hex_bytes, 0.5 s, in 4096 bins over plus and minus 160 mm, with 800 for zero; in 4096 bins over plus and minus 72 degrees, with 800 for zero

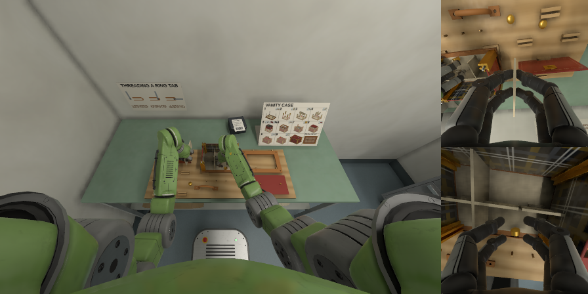R 29 804 424, -2 99 13, 99 0 15, 31, tips 19 -24 147, 18 23 147, -18 23 147, -18 -23 147. L -185 688 399, 4 97 25, -99 0 14, 0, tips 19 7 146, 18 -7 146, -18 -6 146, -18 7 146. Base. Head 0 56. Camera 880, 0 83 56, 100 0 0

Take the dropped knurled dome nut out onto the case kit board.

7CF80696D7FC8057FFC0C800800800800800800800800800800800800800800800800800800FFF800800800800800800800800800800800800800800800800800
